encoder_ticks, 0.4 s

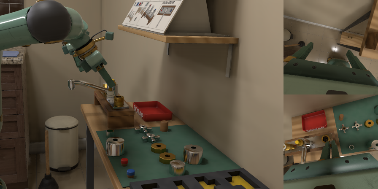R joints 122 48 -104 131 -143 93 57, 516 -175 150, 57 1 -82, 2 -100 1, 7. L joints 72 68 -48 129 113 -117 -87, 473 309 119, 34 0 -94, 0 -100 0, 110. Torso joints 228. Base. Camera 298 -1183 385, 30 92 -25, 95 -30 4
3442,2594,869,3533,426,3106,2701,7,2872,2826,1503,3519,3331,711,1057,110,228,0,0,2048

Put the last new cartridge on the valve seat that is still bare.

3431,2534,879,3520,412,3135,2753,0,2873,2826,1503,3520,3331,712,1057,110,228,0,0,2048
